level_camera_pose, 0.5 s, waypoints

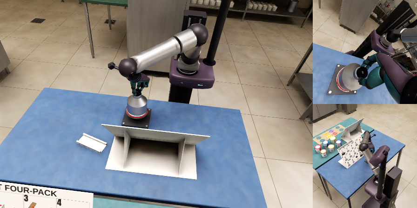R -48 693 831, -1 100 0, 42 0 91, 33, tips 16 22 124, 25 70 126, 6 70 125, -10 43 56, -22 41 51. Base. Camera 893, 5 68 73, 100 -7 0
R488673458499600500542500591033t500500500i500500500m500500500r500500500l500500500 B500500500

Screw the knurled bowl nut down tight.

R488673458500600500477500597046t500494500i500508500m500507500r500498504l500499504
